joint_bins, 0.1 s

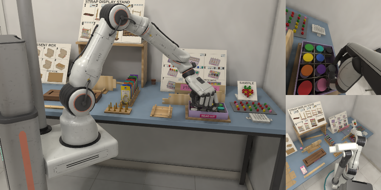R joints 1 24 101 -64 61 88, 663 -129 38, 5 0 -100, 24 -97 1, 16, tips 25 39 155, 25 91 156, 9 62 96, -14 59 85, -30 58 77. Torso joints 401. Base. Camera -269 -928 543, 54 77 -34, 82 -57 1

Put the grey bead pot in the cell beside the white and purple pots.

128 128 128 128 128 128 32 128 128 128 128 129 128 128 128 129 128 128 128 128 128 128 128 128 128 128
